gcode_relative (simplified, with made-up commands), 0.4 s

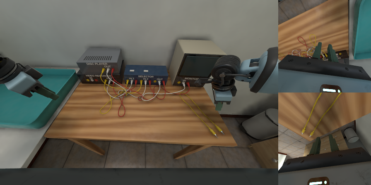R 454 -385 98, -15 -37 -92, 93 -37 0, 29. L 431 336 204, 20 -15 -97, 57 82 0, 21. Base. Head 0 49. Camera 202 0 480, 66 0 -75, 0 -100 0

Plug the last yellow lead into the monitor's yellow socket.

T1 G91 G1 X-57.7 Y-9.1 Z-18.6 A-0.4 B0.6 C-34.0 S28.5
